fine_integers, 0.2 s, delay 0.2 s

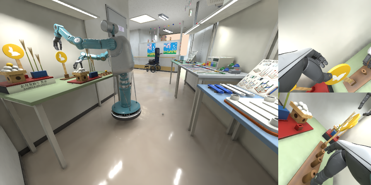R 642 -49 844, 5 16 -98, 30 94 17, 96, tips 15 -10 124, 21 104 125, 4 104 126. L 706 141 1093, 0 0 -100, -95 31 0, 30, tips 15 -25 125, 21 -69 125, 4 -69 125. Base. Camera -214 1410 1036, 0 -93 -37, -100 0 -1
64151,-4890,84417,4843,30671,2672,9600,1503,-1022,12352,2148,10364,12476,369,10428,12572,70558,14069,109334,18385,-25426,50,2971,1468,-2456,12451,2136,-6911,12520,446,-6943,12534,0,0,0

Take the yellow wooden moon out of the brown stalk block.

64314,-4902,81911,4841,30679,2678,9554,1511,-1027,12350,2138,10383,12548,374,10449,12570,70711,14003,106232,18411,-25462,-63,2970,1484,-2450,12448,2134,-6917,12518,449,-6949,12530,8,12,0
